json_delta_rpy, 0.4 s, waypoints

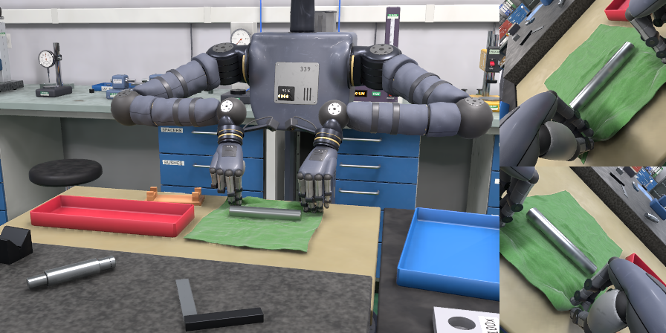R 466 -66 813, 1 0 -100, 97 23 1, 0, tips 16 32 123, 24 44 124, 6 43 123, -10 40 60, -21 40 55. L 459 111 816, 1 0 -100, -98 18 -1, 0, tips 14 -37 126, 21 -50 125, 4 -48 126, -12 -47 122, -27 -49 109. Base. Camera 1682 349 1238, -92 -29 -26, -29 96 -1

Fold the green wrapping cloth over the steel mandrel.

{"right": {"position": {"x": 1.4, "y": 0.3, "z": -2.4}, "rotation": {"roll": 0.0, "pitch": 0.0, "yaw": -0.1}, "thumb": {"thumb_x": 1.4, "thumb_y": 18.5, "thumb_z": -5.5}, "index": {"index_x": -3.6, "index_y": -6.3, "index_z": -2.9}, "middle": {"middle_x": -1.1, "middle_y": -5.2, "middle_z": -3.3}, "ring": {"ring_x": -0.9, "ring_y": 1.1, "ring_z": -3.7}, "little": {"little_x": -0.4, "little_y": 0.8, "little_z": -3.0}}, "left": {"position": {"x": 2.8, "y": 1.3, "z": -3.3}, "rotation": {"roll": 0.1, "pitch": 0.0, "yaw": 0.1}, "thumb": {"thumb_x": 3.0, "thumb_y": -27.7, "thumb_z": -10.9}, "index": {"index_x": -1.1, "index_y": 12.0, "index_z": -5.0}, "middle": {"middle_x": 1.2, "middle_y": 7.9, "middle_z": -3.9}, "ring": {"ring_x": 0.0, "ring_y": -0.5, "ring_z": 0.0}, "little": {"little_x": 0.1, "little_y": 0.0, "little_z": 0.0}}, "base": {"forward": 0.1, "left": 0.0, "turn_left": 0.0}}
